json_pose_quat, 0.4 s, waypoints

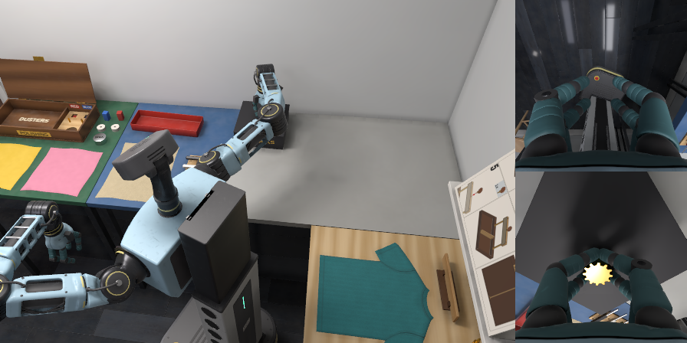R 176 -744 94, 4 3 -100, -90 44 -2, 0, tips 20 -8 127, 19 3 128, -19 15 129, -19 -23 130. L 386 175 111, 0 0 -100, 35 -94 0, 30, tips 19 23 131, 19 -23 131, -19 -23 131, -19 23 131. Base. Camera -543 479 1279, 36 -57 -74, -87 -50 -3
{"right": {"position": [0.176, -0.744, 0.094], "rotation": [0.024, -0.530, 0.847, 0.004], "gripper": 0.000, "thumb": [0.020, -0.008, 0.127], "index": [0.019, 0.003, 0.128], "middle": [-0.019, 0.015, 0.129], "ring": [-0.019, -0.023, 0.130]}, "left": {"position": [0.386, 0.175, 0.111], "rotation": [0.001, 0.984, 0.180, -0.001], "gripper": 0.030, "thumb": [0.019, 0.023, 0.131], "index": [0.019, -0.023, 0.131], "middle": [-0.019, -0.023, 0.131], "ring": [-0.019, 0.023, 0.131]}, "base": [0.000, 0.000, 0.000]}

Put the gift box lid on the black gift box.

{"right": {"position": [0.150, -0.749, 0.094], "rotation": [0.023, -0.538, 0.843, 0.005], "thumb": [0.018, 0.002, 0.122], "index": [0.019, -0.016, 0.115], "middle": [-0.019, -0.010, 0.116], "ring": [-0.019, 0.006, 0.117]}, "left": {"rotation": [0.002, 0.984, 0.180, -0.001], "ring": [-0.019, 0.024, 0.131]}}
